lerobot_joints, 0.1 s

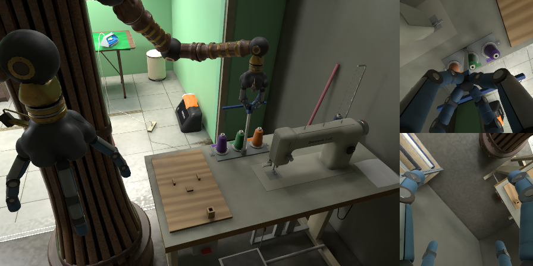R joints 24 85 -83 96 85 -97 -18, 679 -2 553, 0 0 -100, 0 100 0, 195, tips 0 -110 179, 109 0 179, 0 109 179, -109 0 179. L joints -53 -44 101 101 45 -105 60, 229 794 310, -1 1 -100, 13 -99 -1, 21, tips 0 20 178, 20 0 178, 0 -20 178, -21 0 178. Torso joints 660. Base. Camera 1165 37 1010, -71 37 -60, 45 89 3
{"right_j1.pos": 23.5, "right_j2.pos": 84.5, "right_j3.pos": -83.4, "right_j4.pos": 95.7, "right_j5.pos": 85.1, "right_j6.pos": -97.1, "right_j7.pos": -18.5, "right_grip.pos": 100, "right_thumb_x.pos": 0.0, "right_thumb_y.pos": -109.6, "right_thumb_z.pos": 178.9, "right_index_x.pos": 109.4, "right_index_y.pos": 0.0, "right_index_z.pos": 179.0, "right_middle_x.pos": 0.0, "right_middle_y.pos": 109.4, "right_middle_z.pos": 179.0, "right_ring_x.pos": -109.4, "right_ring_y.pos": 0.0, "right_ring_z.pos": 179.0, "left_j1.pos": -52.9, "left_j2.pos": -44.3, "left_j3.pos": 100.9, "left_j4.pos": 100.9, "left_j5.pos": 44.6, "left_j6.pos": -105.0, "left_j7.pos": 60.2, "left_grip.pos": 11, "left_thumb_x.pos": 0.0, "left_thumb_y.pos": 20.2, "left_thumb_z.pos": 177.8, "left_index_x.pos": 20.0, "left_index_y.pos": -0.2, "left_index_z.pos": 178.2, "left_middle_x.pos": -0.4, "left_middle_y.pos": -20.5, "left_middle_z.pos": 177.8, "left_ring_x.pos": -20.6, "left_ring_y.pos": 0.3, "left_ring_z.pos": 178.1, "t1.pos": 660.3, "forward.pos": 0.0, "left.pos": 0.0, "turn_left.pos": 0.0}

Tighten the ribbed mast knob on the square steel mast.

{"right_j1.pos": 23.5, "right_j2.pos": 84.5, "right_j3.pos": -83.4, "right_j4.pos": 95.7, "right_j5.pos": 85.1, "right_j6.pos": -97.1, "right_j7.pos": -18.4, "right_grip.pos": 100, "right_thumb_x.pos": 0.0, "right_thumb_y.pos": -109.6, "right_thumb_z.pos": 178.9, "right_index_x.pos": 109.4, "right_index_y.pos": 0.0, "right_index_z.pos": 179.0, "right_middle_x.pos": 0.0, "right_middle_y.pos": 109.4, "right_middle_z.pos": 179.0, "right_ring_x.pos": -109.4, "right_ring_y.pos": 0.0, "right_ring_z.pos": 179.0, "left_j1.pos": -51.9, "left_j2.pos": -49.0, "left_j3.pos": 96.2, "left_j4.pos": 100.6, "left_j5.pos": 49.8, "left_j6.pos": -101.2, "left_j7.pos": 37.7, "left_grip.pos": 3, "left_thumb_x.pos": 0.0, "left_thumb_y.pos": 8.5, "left_thumb_z.pos": 170.9, "left_index_x.pos": 1.4, "left_index_y.pos": 0.4, "left_index_z.pos": 167.4, "left_middle_x.pos": 0.4, "left_middle_y.pos": -2.6, "left_middle_z.pos": 167.8, "left_ring_x.pos": -2.0, "left_ring_y.pos": -0.3, "left_ring_z.pos": 167.2, "t1.pos": 660.3, "forward.pos": 0.0, "left.pos": -0.1, "turn_left.pos": 0.0}
